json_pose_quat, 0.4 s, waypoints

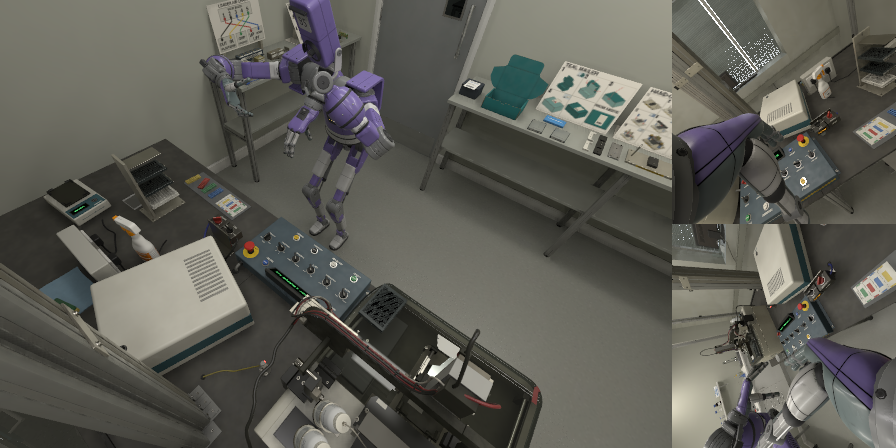R 484 -49 1258, -24 93 26, 52 35 -78, 96, tips 15 -12 123, 21 106 124, 4 106 125, -13 107 122. L 485 217 1180, 0 0 -100, -100 0 0, 96, tips 15 12 123, 21 -106 124, 4 -106 125, -13 -107 122. Base. Camera 1138 894 1855, -52 -38 -77, -64 76 5
{"right": {"position": [0.484, -0.049, 1.258], "rotation": [0.780, -0.548, -0.259, -0.153], "gripper": 0.096, "thumb": [0.015, -0.012, 0.123], "index": [0.021, 0.106, 0.124], "middle": [0.004, 0.106, 0.125], "ring": [-0.013, 0.107, 0.122]}, "left": {"position": [0.485, 0.217, 1.180], "rotation": [0.001, -0.706, 0.708, -0.001], "gripper": 0.096, "thumb": [0.015, 0.012, 0.123], "index": [0.021, -0.106, 0.124], "middle": [0.004, -0.106, 0.125], "ring": [-0.013, -0.107, 0.122]}, "base": [0.000, 0.000, 0.000]}

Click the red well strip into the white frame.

{"right": {"position": [0.544, -0.104, 1.318], "rotation": [0.930, -0.304, 0.202, -0.040]}, "left": {"position": [0.485, 0.216, 1.179], "rotation": [0.000, -0.707, 0.707, 0.000]}}
